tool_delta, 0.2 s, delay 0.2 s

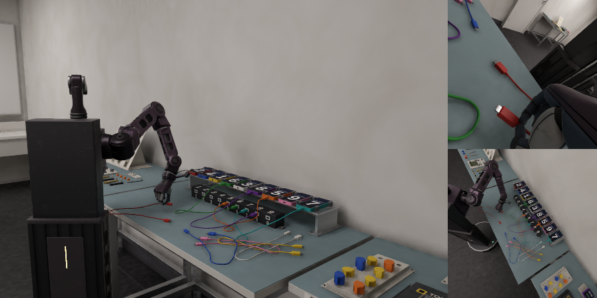R -263 537 1630, 0 100 0, -45 0 -89, 0, tips 15 31 90, 16 43 92, 6 37 54, -8 34 48, -18 34 43. Base. Camera 569, 0 17 99, 100 -1 0

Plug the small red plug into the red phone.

R500500495500500500501t502515491i503486491m500501499r500501499l500501499 B500500500
